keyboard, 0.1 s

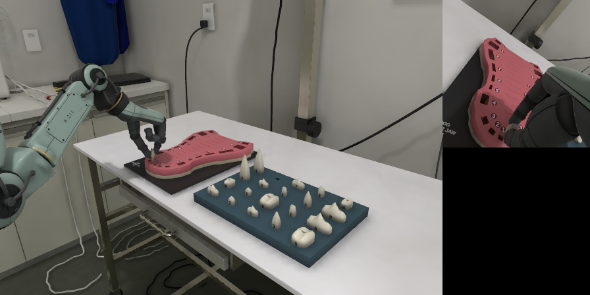R -209 366 891, 7 100 5, 84 -8 53, 0, tips 19 43 149, 22 69 150, 8 54 78, -13 50 69. Camera 1209, -1 38 93, 100 3 0

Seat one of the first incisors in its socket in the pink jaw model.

> f5
